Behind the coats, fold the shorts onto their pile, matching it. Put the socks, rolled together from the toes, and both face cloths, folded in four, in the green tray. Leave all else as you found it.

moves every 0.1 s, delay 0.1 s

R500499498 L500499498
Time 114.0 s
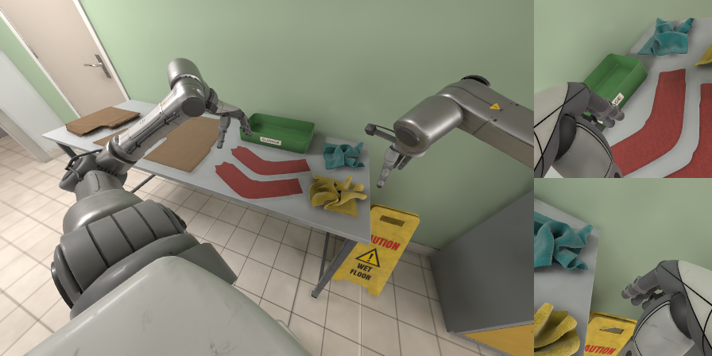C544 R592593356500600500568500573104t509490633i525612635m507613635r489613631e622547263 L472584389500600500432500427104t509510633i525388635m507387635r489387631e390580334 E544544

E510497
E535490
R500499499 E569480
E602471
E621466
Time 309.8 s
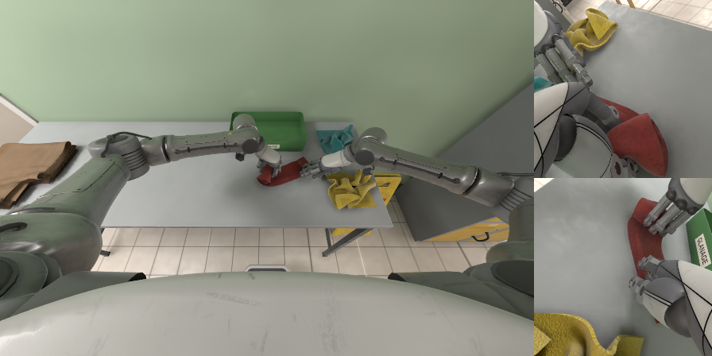C557 R564658352514599498403514520038t530605601i529655605m504663614r481657606e639582287 L500657357479598503404479516009t517461633i525437635m507436635r489440632e411587325 E500557

R509492497501501505500 L504496498503498515500t501490497
R509493496501501505500 L505496498502498514500t501490497
R510494496501501505500 L506497498502498514500t501490497i499507498
R511495495501501505500 L506497498502497514500t501489497
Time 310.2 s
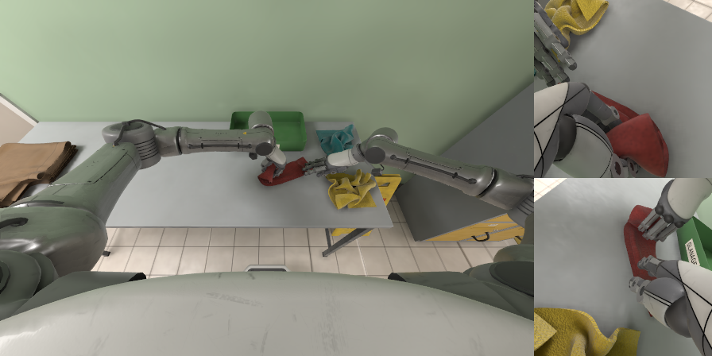C557 R567655351506600499402507521039t530605601i529655605m504665610r481657606e642579283 L502655357459591505410459512009t517462633i525437635m507436635r489440632e421583330 E500557

R512495496501502506500 L506497499502496514500t501489497m500503499
R511495495501502506500 L506497499502496514500t501489497
R510495495501502505500 L507498499502496514500t501489496r500502499
R509496495501501505500 L507499499501495514500t501488496m500503499
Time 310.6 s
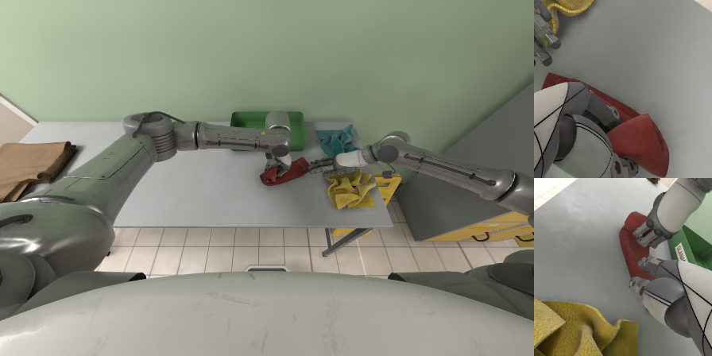C557 R572654350498600501403498523039t530605601i529655605m504665610r481657606e645576277 L504654357441581505419441506008t517462634i525437635m507437634r489440632e433580333 E500557

R509497495501501505500 L508500499501494514500t501488496
R510497495502502505500 L510500500501494513500t501489497i499507498r500501500
R509497494501502504500 L511501499500494512500t501489497
R508497495501501503500 L510501500500494510500t501488496
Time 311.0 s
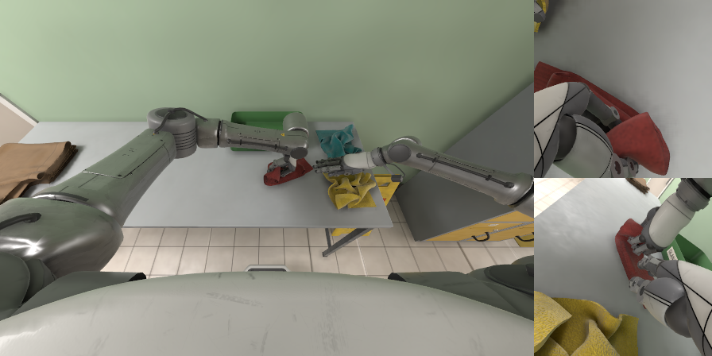C557 R576653348491600503404491525039t530605601i529655605m504665610r481657606e648574272 L507654357427568499432427500008t517462634i525438635m507437634r488441631e448579333 E500557

R505499496501501503500 L508501500500495508500t501488496m499503499
R503499497 L506500500500496505500t501488496i499507497
R501499497500501501500 L503500499501498503500t501488496
Lt501488496
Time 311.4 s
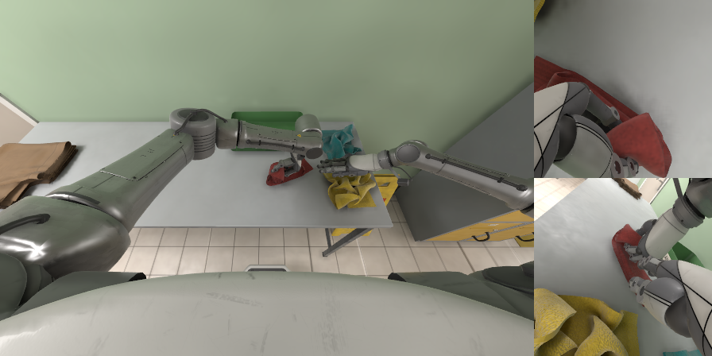C557 R578652347487599504404487526039t530605601i529655605m504665610r481657606e649574270 L510654357420560494441420496008t517462634i525438635m506437634r488441632e456579333 E500557

R499499499 L500499499t501488496i499507498
L499499499500500500500t501488496
Lt501488496
L499499499t501488496
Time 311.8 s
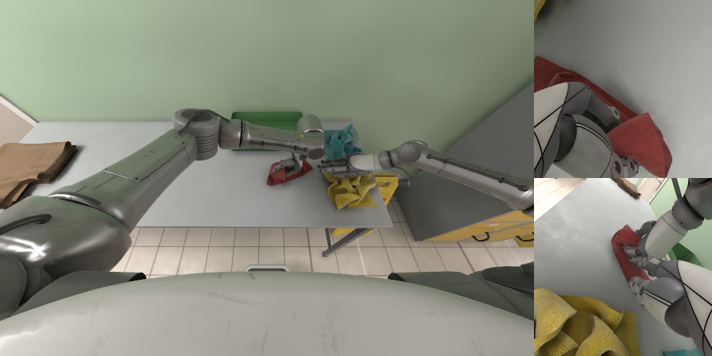C557 R578652347487599503405487527039t530605601i529655605m504665610r481657606e649574270 L510654357419559494441419495008t517462634i525438635m506437634r488441632e457579332 E500557

Lt501488496
Lt501488496
Lt501488496
Lt501488496
Lt501488496
L498499499t501488496
L495500499500501500500t501488496
L491500498500502500500t501488496
L486500497500503500500t501488496
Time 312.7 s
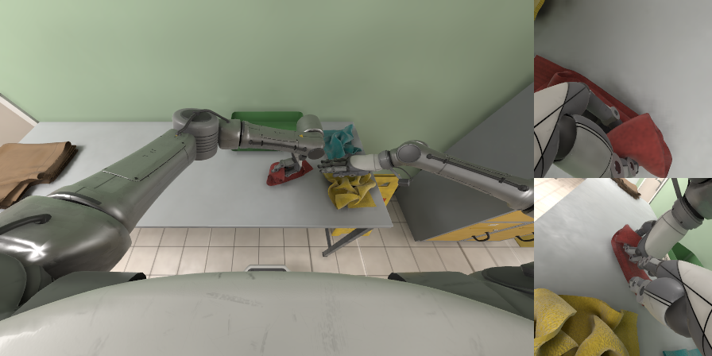C557 R578652347487599503405487527039t530605601i529655605m504665610r481657606e649574270 L509654357419559495441419496008t517462634i525438635m506437634r488441632e455579333 E500557

L483500497500503500500t501488496
L482500498500503499500t501488496
L483500498500503499500t501488496
L483500497499503500500t501488496
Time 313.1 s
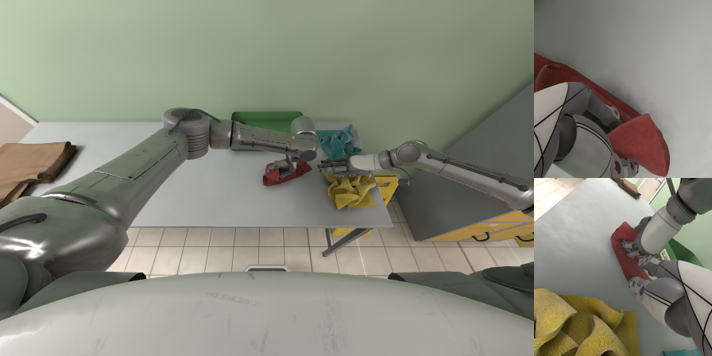C557 R578652347487599503405487527039t530605601i529655605m504665610r481657606e649574270 L503655357420560498440420498008t517462634i525438635m506437634r488441632e448579334 E500557

L484500497499503500500t501488496
L487500498500503500500t501488496
L491499498t501488496
L495499499t501488496
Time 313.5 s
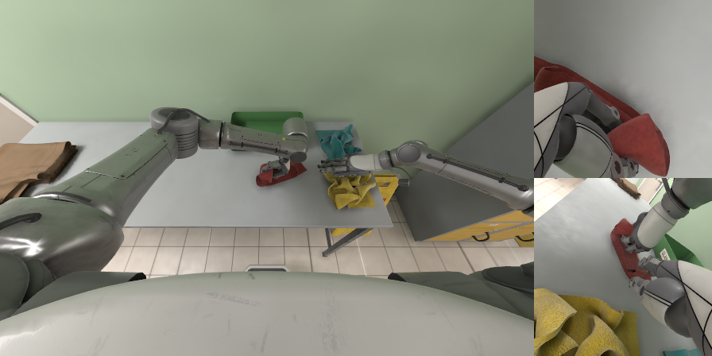C557 R578652347487599503405487527039t530605601i529655605m504665610r481657606e649574270 L497655356420560502440420501008t517462634i525438635m506437634r488441632e442579334 E500557

L498499499t501488496
Lt501488496
Lt501488496
Lt501488496
L499498499500500498500t501490497i499506498m500502500r500499500
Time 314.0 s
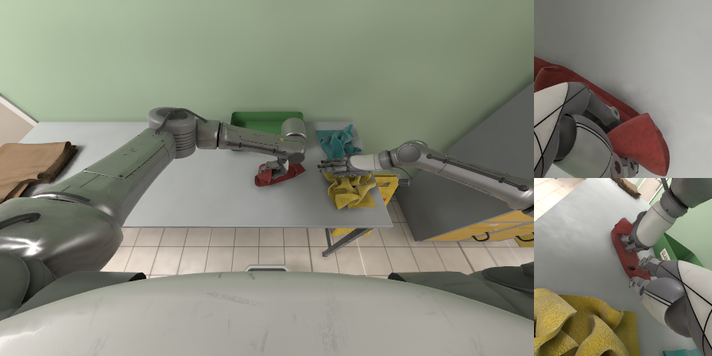C557 R578652347487599503405487527039t530605601i529655605m504665610r481657606e649574270 L497655356420560501440420501008t517462634i525438635m506437634r488441632e442579334 E500557

L500497498500500493500t499500499i500496500m501494501r500490501
L500496498500499488500t497515500i500483500m501483501r500485500e481499500
L500497499500499487500t496522500i499482500m500485500r500482499
L501498500500499487500t497520500i499482500m500485500
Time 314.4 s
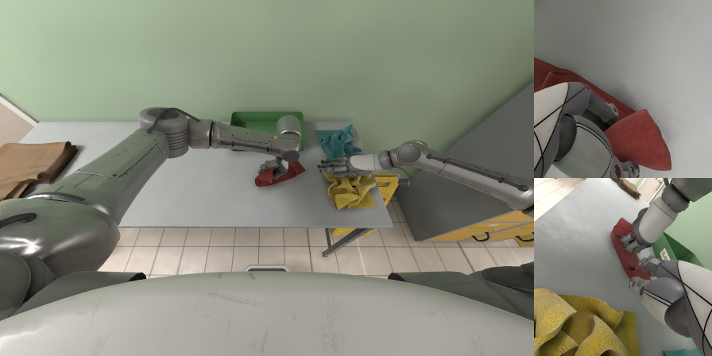C557 R578652347487599503405487527039t530605601i529655605m504665610r481657606e649574270 L497655356429570501430428501035t514475634i525423635m507423635r488426632e435579334 E500557

L501499500500498487500t498510500i500491500r500489500
L501499500500498487500t500503500r500492500
L501499500500498487500
L501499500500498487500
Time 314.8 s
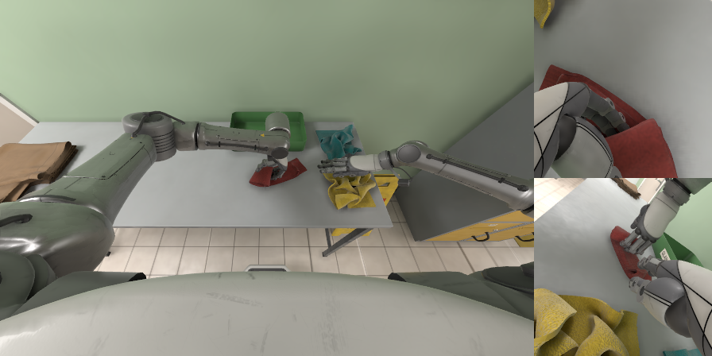C557 R578653347487599503405487527039t530605601i529655605m504665610r481657606e649574270 L499655356443582500418443499054t513485634i525414635m507415635r488414631e426581331 E500557

L501500500500498487500
L502500500500499487500
L501500500500499488500
L501500500501498488500
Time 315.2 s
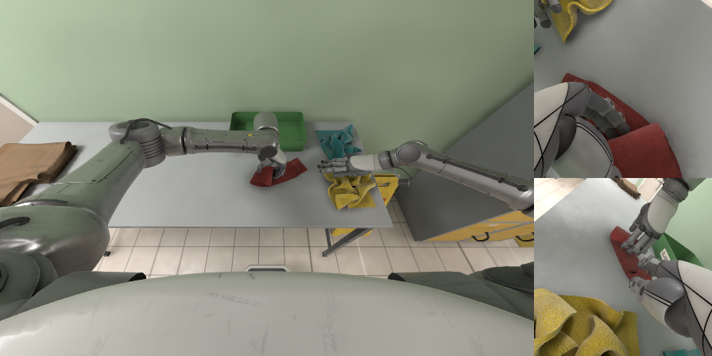C557 R578653347487599503405487527039t530605601i529655605m504665610r481657606e649574270 L501655357458591499409458497054t513485634i525414635m507414635r488414631e418585328 E500557

L501500500501498487500
L501501500501498487500
L500501501501498487500
L500502500500499487500
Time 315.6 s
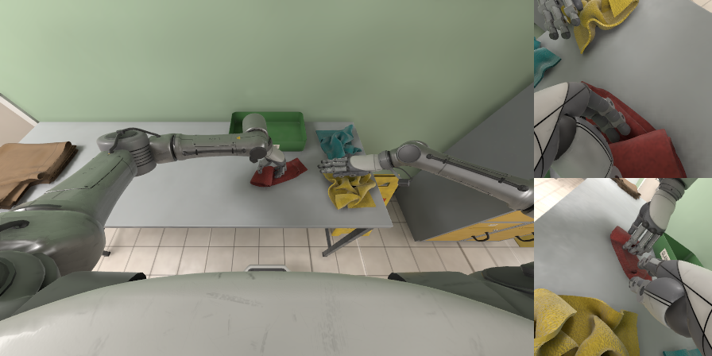C557 R578653347487599503405487527039t530605601i529655605m504665610r481657606e649574270 L502656357475597499403475494054t513485634i525414635m507414635r488414631e411589324 E500557

L499502500500499487500
L499502500501499489500
L498501499501499494500
hold
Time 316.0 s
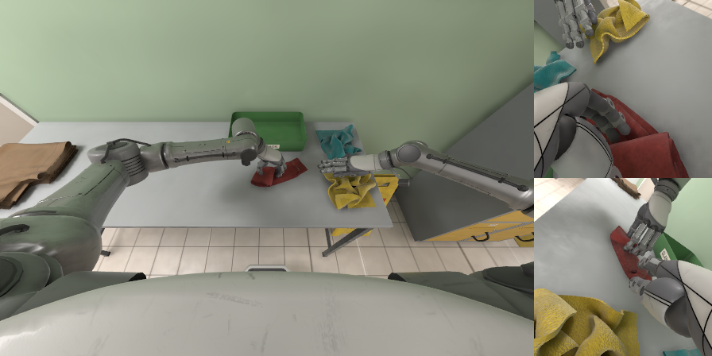C557 R578653347487599503405487527039t530605601i529655605m504665610r481657606e649574270 L503657358489599500401489493054t513485634i525414635m507414635r488414631e405593319 E500557

L500499499
hold
hold
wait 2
R497499499 L497495500500502500500
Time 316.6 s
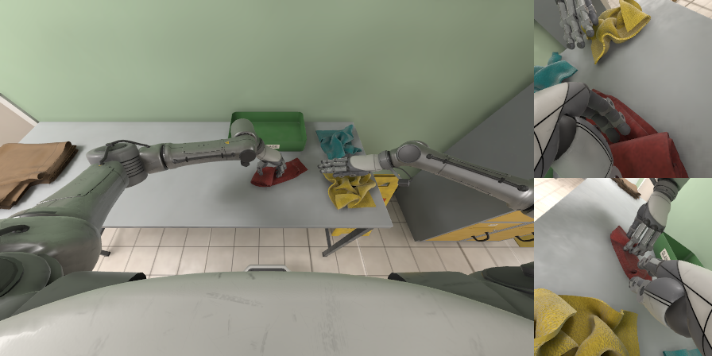C557 R578653347487599503405487527039t530605601i529655605m504665610r481657606e649574270 L503657358490599499401490492054t513485634i525414635m507414635r488414631e405593319 E500557

R494499499 L496490500500505500500t499503500i500496500m500496500r500496500
R488499500500499499500 L494487500500507500500t499507500i500493500m500492500r500493500
R483499500500499497500 L493487499500507500500t499508500i500492500m500492500r500492500
R478499501499499497500 L490489498500507500500t499505500
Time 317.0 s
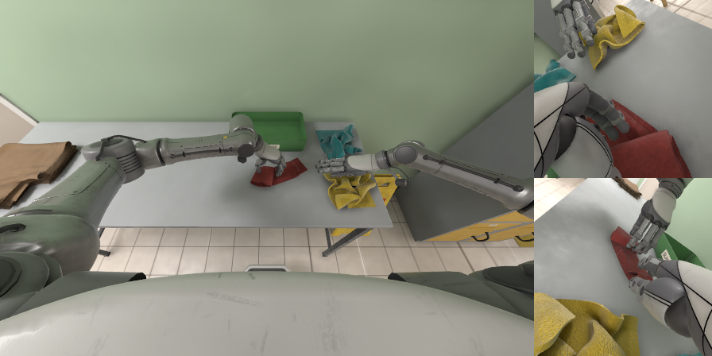C557 R574653347489599503404488526039t530605601i529655605m504665610r481657606e648575272 L501653358490599501401490501067t512491634i525408636m507407636r488407631e404589321 E500557

R475498501499498496500 L488492497499507499500
R473499501499498496500 L487495496499507498500
R471499500499498495500 L487498495500506497500
R470500501499499493500 L488500495500506497500
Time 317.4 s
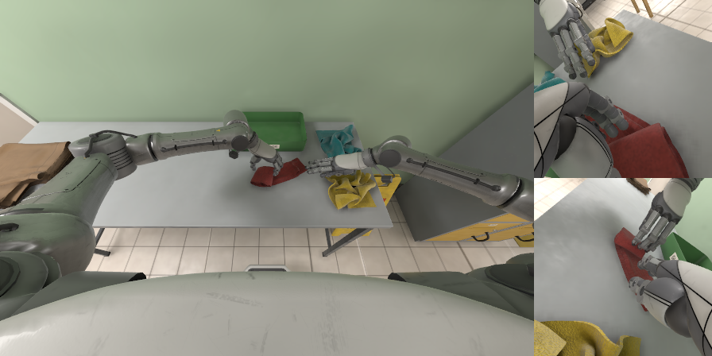C557 R566653348494600501403494524039t530605601i529655605m504665610r481657606e645578276 L497651357492600501401491510071t511493634i525405635m507406635r488405631e401587320 E500557

R469501500498499491500 L490502496499507497500
R469504500498499490500 L492503498499507496500
R470507501498499489500e478514529 L495505499499506496500
R475509501498500490500 L496507499499504496500e499501499
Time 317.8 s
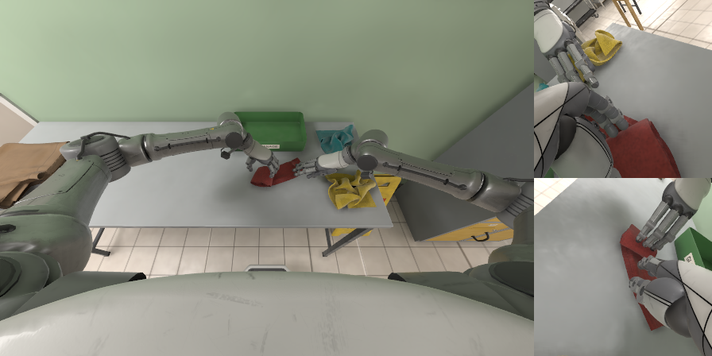C557 R553655348509600498403509522039t530605601i529655605m504665610r481657606e637585288 L494652356498600501402497520071t511493634i525405635m507406635r488405631e397587318 E500557

R482510500498500491500 L497509499499502497500
R490510499499500494500 L498509499499500497500
R495509498500500497500 L499509499499500496500
R498508499 L499508499499500496500
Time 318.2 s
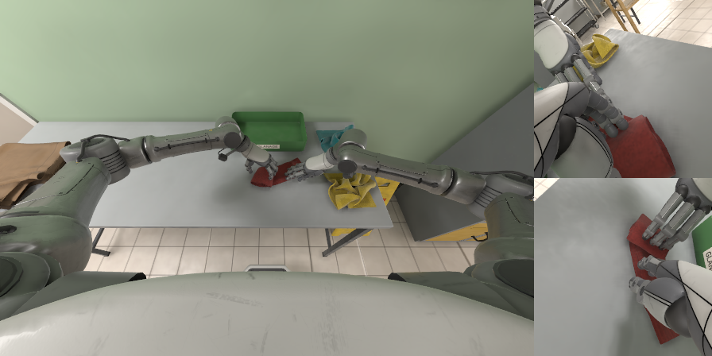C557 R548659348518598496404519522039t530605601i529655605m504665610r481657606e631589294 L493656356503600499402503522071t511493634i525405635m507406635r488405631e397589317 E500557

R498508498500500500500 L499507499500500497500
R499506499 L499505499500500498500
R499505499 L500504499
R500504499 L500503499
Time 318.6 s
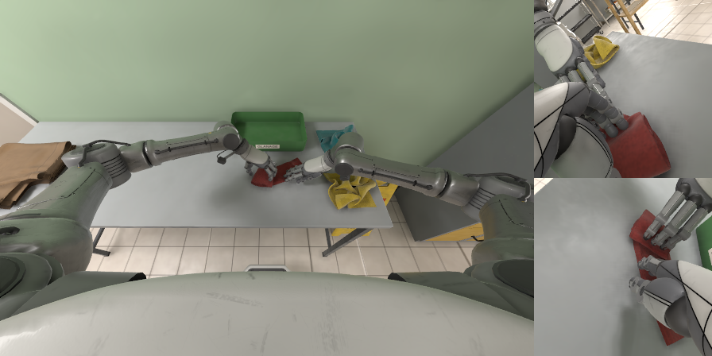C557 R548662348518598496404518522040t530605601i529655605m504666609r481657606e630591294 L493659356506600499403506522071t511493634i525405635m507406635r488405631e397591316 E500557

R500503499m501499501
Rm501498503
hold
Rm501497504 Lm500499500
Rm500496505
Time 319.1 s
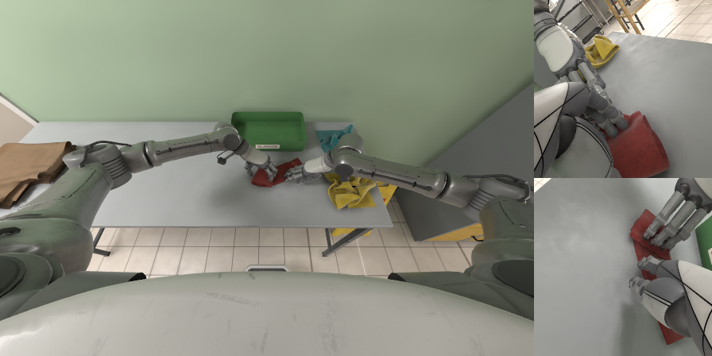C557 R548662348517598496404517523041t530605601i529655605m505668608r481657606e631591293 L493659356506600499403507522071t511493634i525405635m507406635r488405631e397591316 E500557

R500501499 Lt500498500i500502500m500502500r500502500
R500503499m500495505 Lt501494500i500505500m500505500r500505500
R500505499m500495506 Lt501491500i500508500m500509500r500509500
R500505499m500494506 L498501500t502490500i500510500m500511500r500510500
Rm500494507 L497501500t501491500i500511500m500510500r500506500
Rm500493508 L496500500t500497500i500503500m500501500r500505500
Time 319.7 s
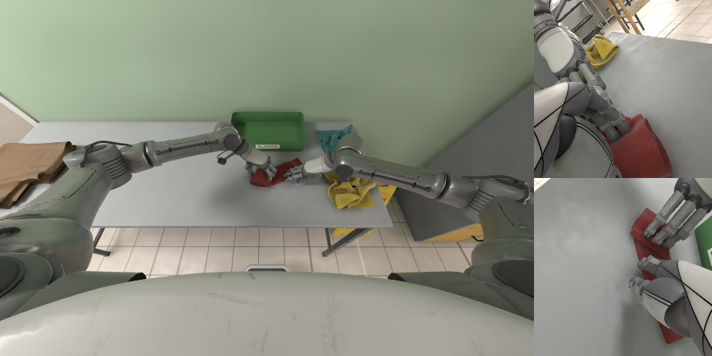C557 R547663349516599497404516523041t530605601i529655605m505668607r481657606e630592293 L493659356506600499403507522052t513483634i525415635m507415635r488415631e397591316 E500557

R500503498m500492509 L496500500t500492499i499505499m500502500r500505500
L496501500t501488498i499507499m500504500r500506500
Rm499491510 L496501500t501489498
L495501500t500492498i500507499m500506499r500504500
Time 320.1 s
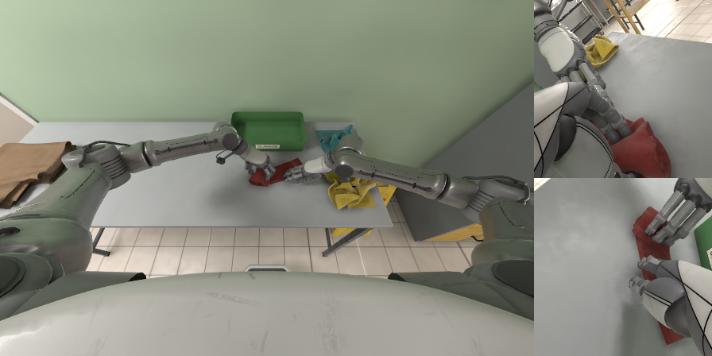C557 R547663349515599497404516523041t530605601i529655605m505668607r481657606e631592293 L492659356506600499403507522040t515474633i525419635m507417635r488420631e396591316 E500557

Rm500490511 L495501500t499496500m500505500r500504500
Rm500490511 L495500500t499500501i500503500r500504500
Rm500490511 L496500501t499502501r500504500
Rm500489512 L496501501m500503500r500504500
